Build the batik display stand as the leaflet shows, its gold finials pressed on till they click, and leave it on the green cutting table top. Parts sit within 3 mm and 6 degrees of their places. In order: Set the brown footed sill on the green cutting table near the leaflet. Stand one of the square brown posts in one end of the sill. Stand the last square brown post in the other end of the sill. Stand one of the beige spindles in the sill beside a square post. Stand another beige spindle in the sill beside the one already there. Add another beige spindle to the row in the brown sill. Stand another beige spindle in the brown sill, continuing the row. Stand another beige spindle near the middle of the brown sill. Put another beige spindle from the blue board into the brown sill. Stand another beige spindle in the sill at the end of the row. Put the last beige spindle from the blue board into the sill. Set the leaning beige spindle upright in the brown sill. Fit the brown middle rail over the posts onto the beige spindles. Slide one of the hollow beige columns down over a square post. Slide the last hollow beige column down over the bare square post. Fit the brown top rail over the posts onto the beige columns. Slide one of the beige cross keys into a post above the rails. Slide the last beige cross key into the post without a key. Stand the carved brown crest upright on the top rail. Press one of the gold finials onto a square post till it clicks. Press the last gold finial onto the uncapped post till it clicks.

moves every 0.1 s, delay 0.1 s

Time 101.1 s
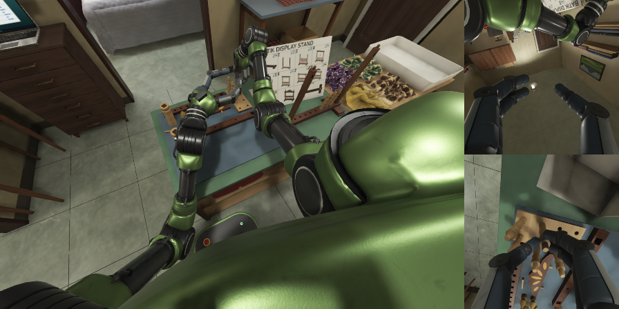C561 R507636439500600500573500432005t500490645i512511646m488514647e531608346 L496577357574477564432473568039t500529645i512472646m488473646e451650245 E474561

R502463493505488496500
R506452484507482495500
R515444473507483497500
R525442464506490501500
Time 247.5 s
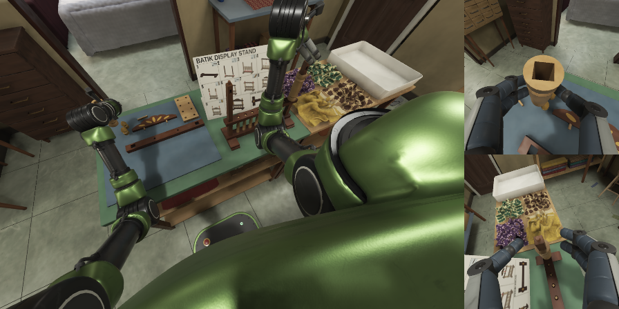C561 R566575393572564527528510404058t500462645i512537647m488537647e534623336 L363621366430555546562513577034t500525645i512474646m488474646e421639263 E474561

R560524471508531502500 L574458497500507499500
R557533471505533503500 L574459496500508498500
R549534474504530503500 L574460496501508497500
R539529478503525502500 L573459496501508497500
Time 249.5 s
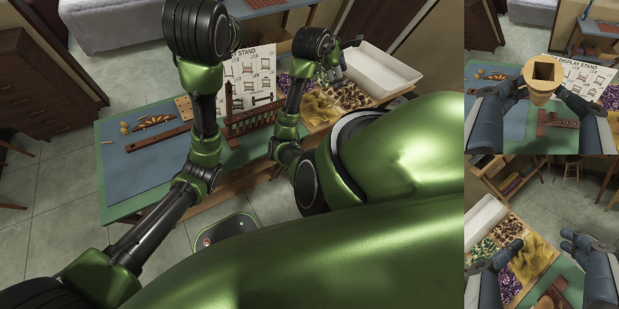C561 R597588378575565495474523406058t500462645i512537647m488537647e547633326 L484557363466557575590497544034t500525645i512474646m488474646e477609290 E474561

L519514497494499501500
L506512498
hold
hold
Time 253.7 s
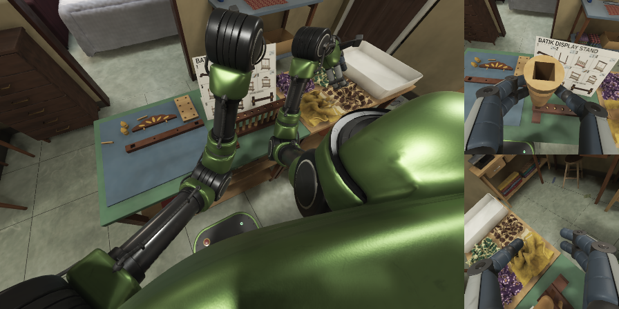C561 R596588378575565495474523406058t500462645i512537647m488537647e546633326 L494568362465564568589501546034t500526645i512474646m488474646e482611286 E474561

L499534498
L499539499
L499543499
L499544499
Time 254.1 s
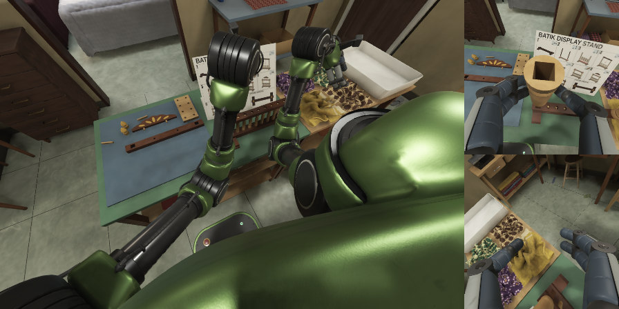C561 R596588378575565495474523406058t500462645i512537647m488537647e546633326 L494577362465564568589501546034t500526645i512474646m488474646e479618282 E474561

L500544498
L500544498
L500544498
L499544498
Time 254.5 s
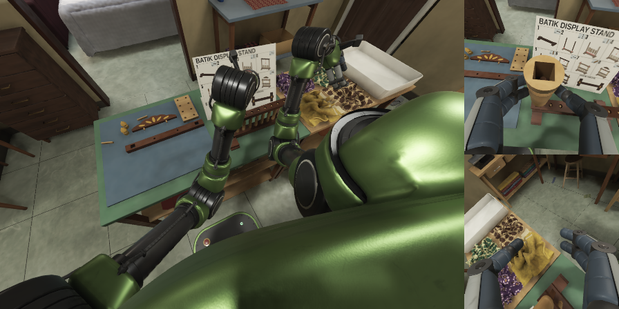C561 R596588378575565495474523406058t500462645i512537647m488537647e547633326 L494591362465564568589501546034t500526645i512474646m488474646e475628274 E474561

L499541498
L499537498
L499529499
L499521499
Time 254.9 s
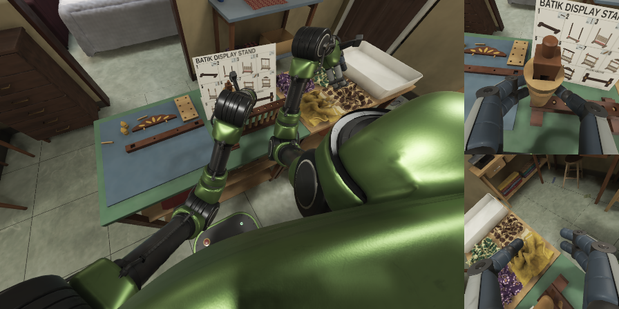C561 R597588378575565495474523406058t500462645i512537647m488537647e547633326 L494605362465564568589501546034t500526645i512474646m488474646e471635267 E474561

L500512499
hold
hold
hold
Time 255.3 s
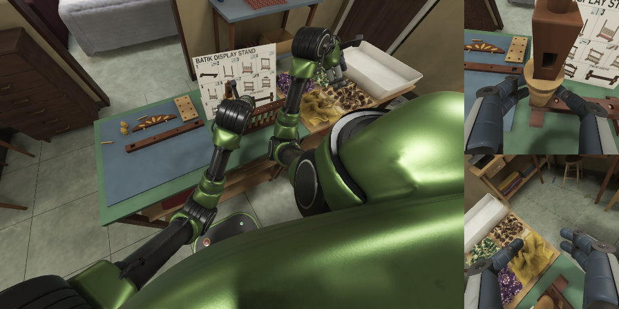C561 R597588378575565495474523406058t500462645i512537647m488537647e547633326 L494611362465564569589500546034t500526645i512474646m488474646e469638264 E474561

hold
Lt500490498i500509498m500509498
L500500498t500501500i500501500m500501500
L500499497t500501500i500499500m500499500
L501498496t500502500i500497500m500497500
L504492490t500503500i500496500m500496500
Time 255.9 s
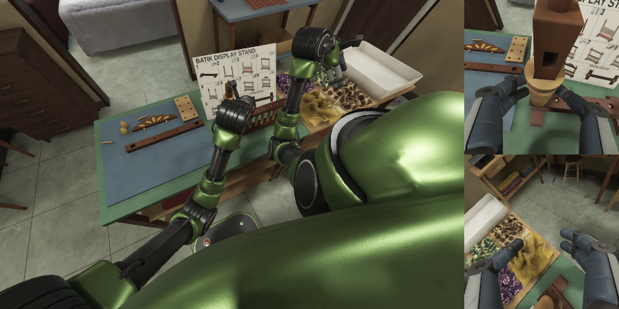C561 R597588378575565495474523406058t500462645i512537647m488537647e547633326 L494611362465564568589501546038t500528645i512473647m488473646e469638264 E474561

L507484482t500508500i500492500m500492500
L510478474501503502500t500512500i500489500m500489500
L510477469502508505500
L503483469503516513500
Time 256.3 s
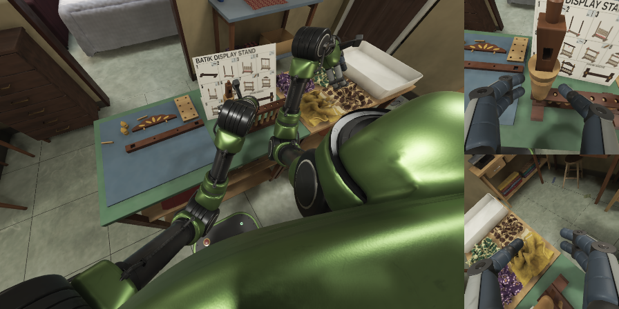C561 R597588378575565495474523406058t500462645i512537647m488537647e547633326 L497606357465563569590501544056t500538645i512464647m488464646e471637263 E474561

L493491471504523521500
L484500478505528528500
R499499499 L478505484505530532500
L474509490505530534500
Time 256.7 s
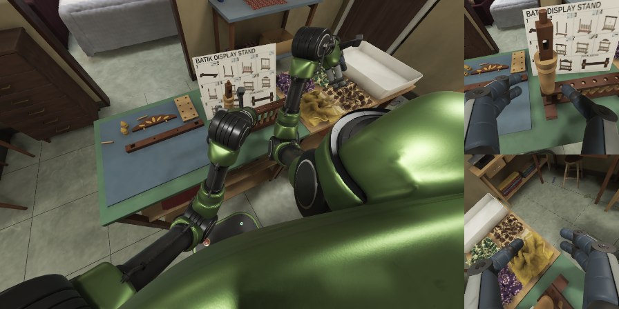C561 R596588378575565495474523406058t500462645i512537647m488537647e546633326 L495603348471552580595522521063t500541645i512461647m488461646e470640259 E474561

L472511495505529535500
L470513498506527535500
L469513501506526535500
L468513503506525536500
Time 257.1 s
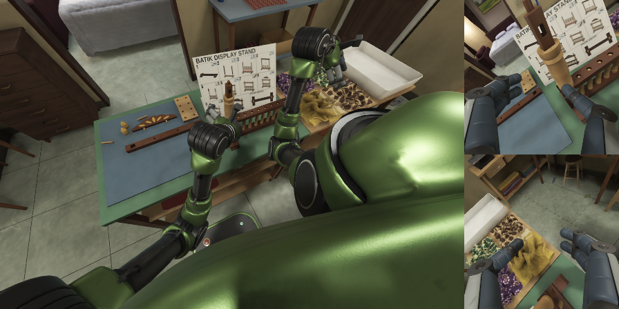C561 R597588378575565495474523406058t500462645i512537647m488537647e547633326 L486607347481537591582557494063t500541645i512461647m488461646e461645253 E474561

L468513504506525536500
L468514505505524536500
L468514506505524535500
L468514506505523535500
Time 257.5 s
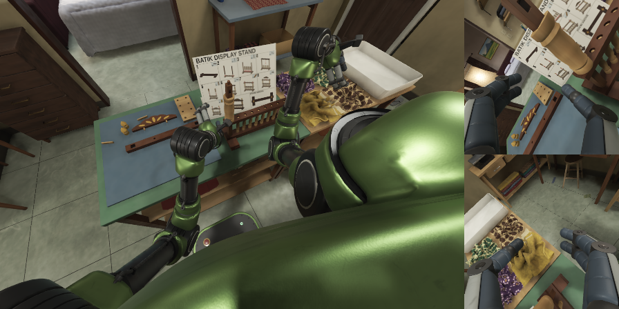C561 R597588378575565495474523406058t500462645i512537647m488537647e547633326 L476611349494527596549585479063t500541645i512461647m488461646e454649248 E474561

L468514506504523534500
L467514506504523534500
L467513506503523534500
L467514506503523534500
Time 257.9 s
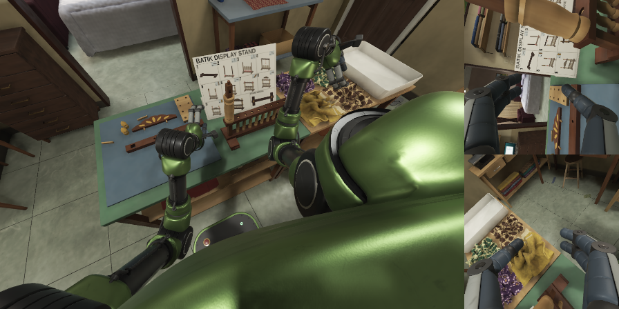C561 R597588378575565495474523406058t500462645i512537647m488537647e547633326 L466616352511523597507597476063t500541645i512461647m488461646e449650246 E474561

L467514507502524533500
L467514507501524533500
L466513507501524533500
L466513506500525534500
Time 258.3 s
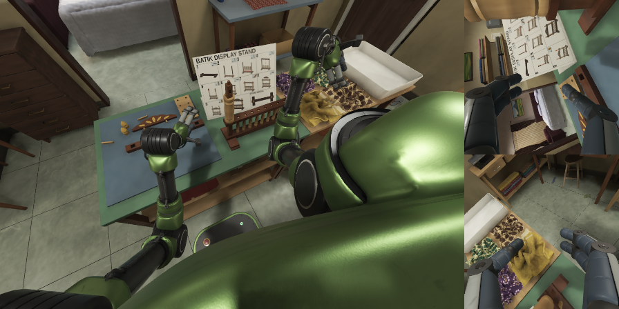C561 R597588378575565495474523406058t500462645i512537647m488537647e547633326 L456621354527529592465592482063t500541645i512461647m488461646e445650246 E474561

L465513506499526534500
L465514506498526534500
L464514507498527534500
L464514507497528534500
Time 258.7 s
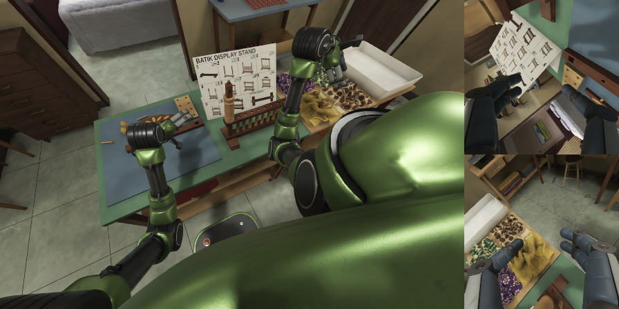C561 R597588378575565495474523406058t500462645i512537647m488537647e547633326 L445625356539542582430572496063t500541645i512461647m488461646e441649249 E474561

L463514507496529534500
L462514506495529533500
L462514506494530533500
L463514506493530532500
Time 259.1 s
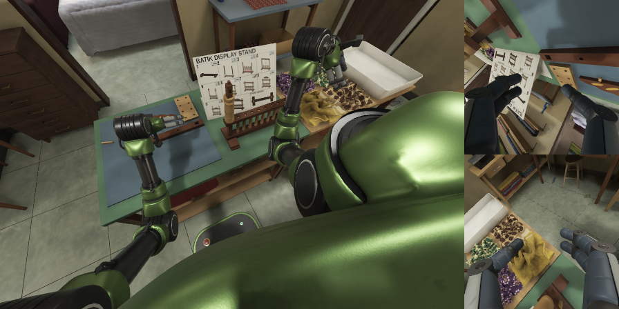C561 R597588378575565495474523406058t500462645i512537647m488537647e547633326 L433631358544562565411542520063t500541645i512461647m488461646e436647254 E474561

L464514506492531532500
L465515506491532531500
L466515506490533530500
L469516506490534528500
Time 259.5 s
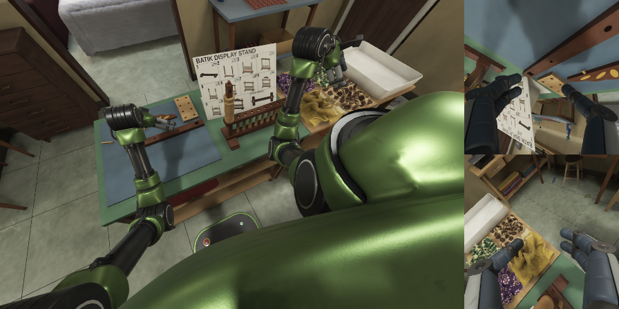C561 R597588378575565495474523406058t500462645i512537647m488537647e547633326 L421636360538582543414514549063t500541645i512461647m488461646e432643261 E474561

L472517506489534527500
L477519505489535524500
L483520504489534521500
L491521503491527515500
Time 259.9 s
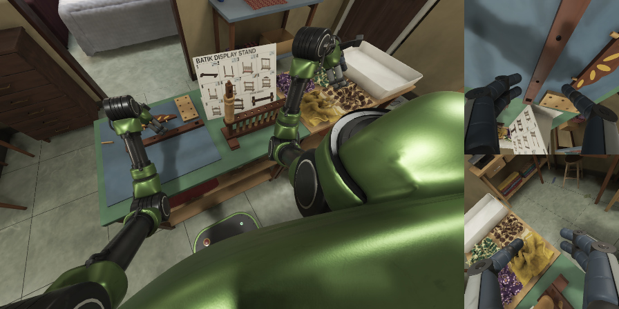C561 R597588378575565495474523406058t500462645i512537647m488537647e547633326 L412642362524595519437500578063t500541645i512461647m488461646e429638268 E474561

L497521502494518510500
L500516501497509505500
hold
hold
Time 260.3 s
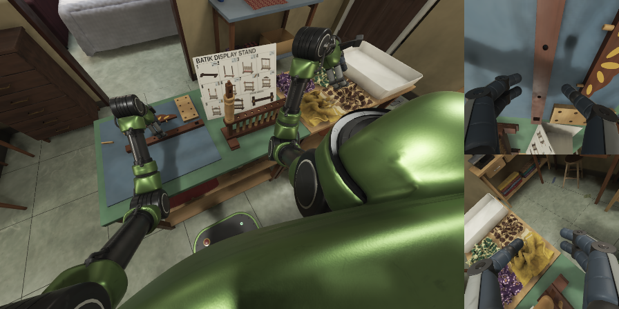C561 R597588378575565495474523406058t500462645i512537647m488537647e547633326 L410649363516598508455500589063t500541645i512461647m488461646e429637270 E474561

hold
hold
L501504499t500495500i500505500m500505500
L502510500
L503517500t500495500i500505500m500505500
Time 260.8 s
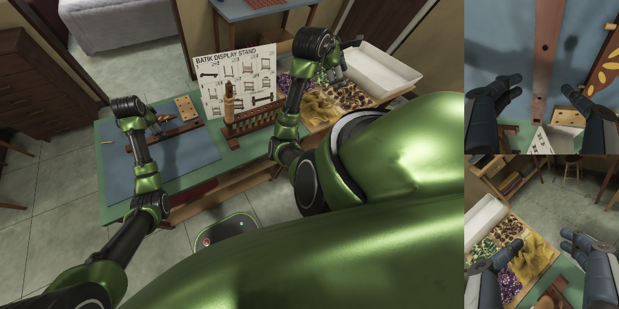C561 R597588378575565495474523406058t500462645i512537647m488537647e547633326 L411650363515598508455500589059t500539645i512463647m488463646e429637270 E474561

L503521501t500495500i500505500m500505500
L503522501t500495500i500505500m500505500
L503520501t500495500i500505500m500505500
L502515500t500495500i500505500m500504500
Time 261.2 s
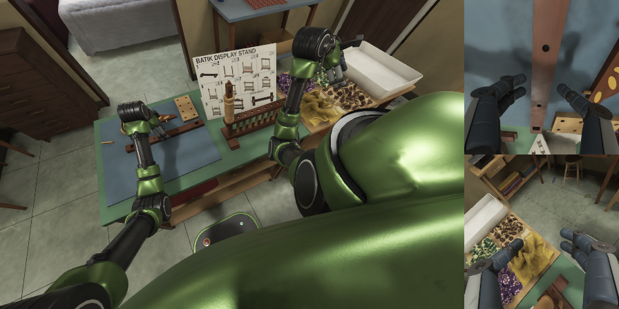C561 R597588378575565495474523406058t500462645i512537647m488537647e547633326 L412657363516598508455500589047t500533645i512468647m488468646e430639268 E474561

L501510500t500496500i500505500m500504500
L501506499t500496500i500505500m500504500
Lt500496500i500505500m500504500
Lt500496500i500505500m500504500
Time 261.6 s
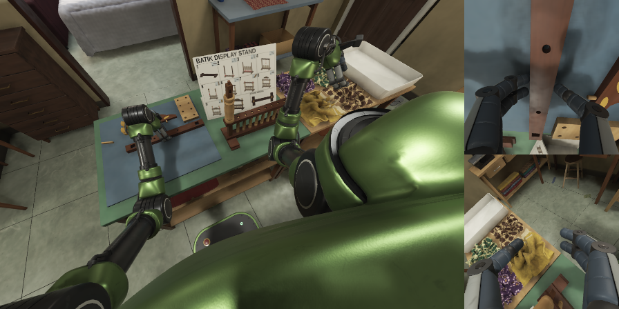C561 R597588378575565495474523406058t500462645i512537647m488537647e547633326 L412660364515598508455500589037t500528645i512474647m488473646e431640266 E474561

Lt500496500i500505500m500504500
Lt500501500i500500499m500504500
Lt500494498i500506498m500504499
Lt500480493i500516495m500514496
L499499499t500468485i500525491m500523491
Lt500466483i500527489m500526490
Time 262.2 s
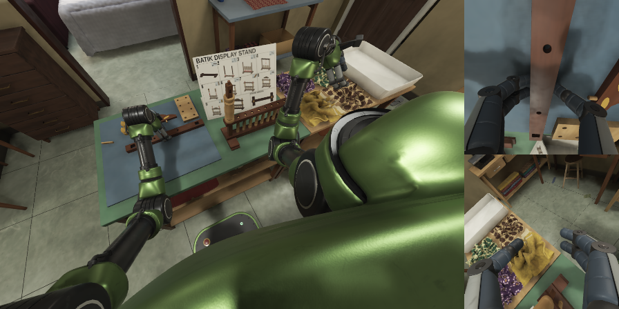C561 R597588378575565495474523406058t500462645i512537647m488537647e547633326 L412661364515598508455500589030t500524645i512477646m488477646e431640266 E474561

Li500528489
R502501494 L500493499m500527489
R506504485501502500500 L500484499t500468485
R512509473501504500500 L506470501499500500500
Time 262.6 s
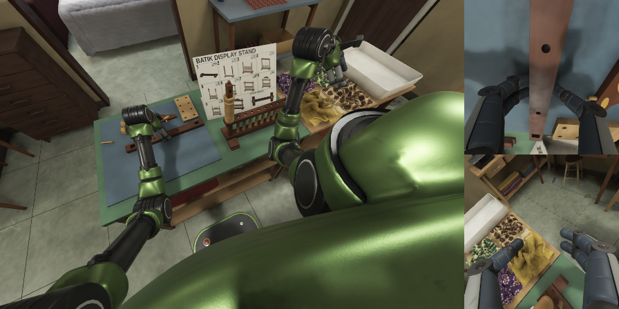C561 R597589377575565495474523406058t500462645i512537647m488537647e547633326 L412660364516598508455500589029t500523644i512477646m488477646e431640266 E474561

R519513460501507500500 L515457504497499500500
R523516452501508499500 L529447508497498499500
R525518448501509499500 L541443513497497499500
R522516452501508499500 L551443515498496498500
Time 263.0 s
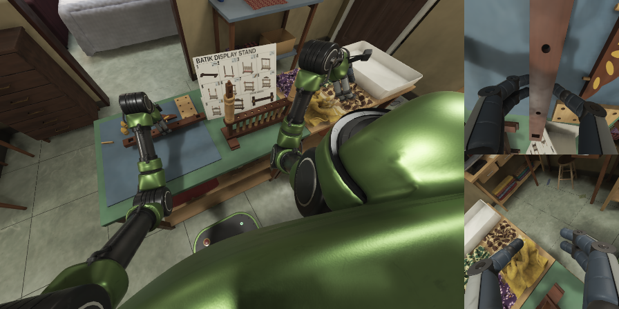C561 R603593365575565491468524409058t500462645i512537647m488537647e550638319 L418647365516599505454502589029t500523644i512477646m488477646e431636272 E474561

R518513460501507500500 L556444517
R512508472501505500500 L559445517
R506504484 L559445517500500500500
L560446516501502500500
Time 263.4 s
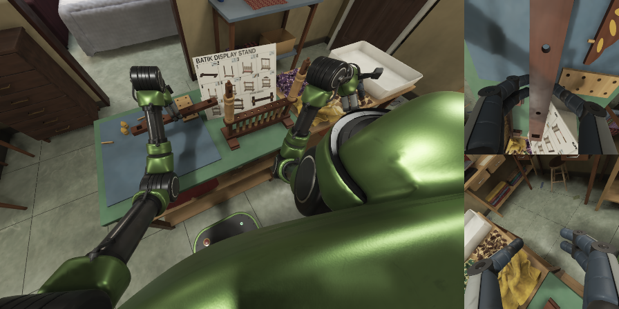C561 R609597353575565486461526411058t500462645i512537647m488537647e552643310 L436629372517598505451504587029t500523644i512477646m488477646e438627283 E474561

L561447515501503500500
L561447514500504499500
L561447513500504499500
L561447512500504499500
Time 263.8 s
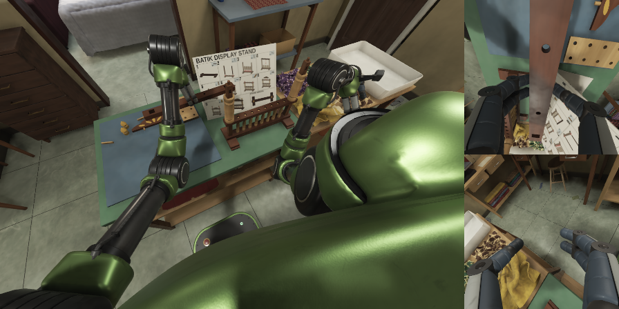C561 R609598352575565485460525412058t500462645i512537647m488537647e552644309 L456612377517598504454504589029t500523644i512477646m488477646e448615293 E474561

L562447511
L563448509501503500500
L564448507
L564450504501502500500
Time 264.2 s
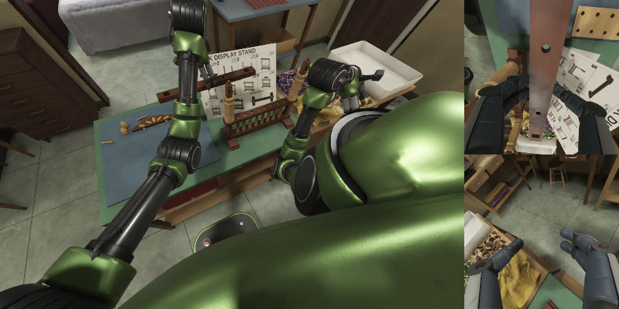C561 R609598352575565485460525412058t500462645i512537647m488537647e552644309 L476595381517598504457504590029t500523644i512477646m488477646e459600300 E474561

L564451500
L558457495
L548466492
L533477492
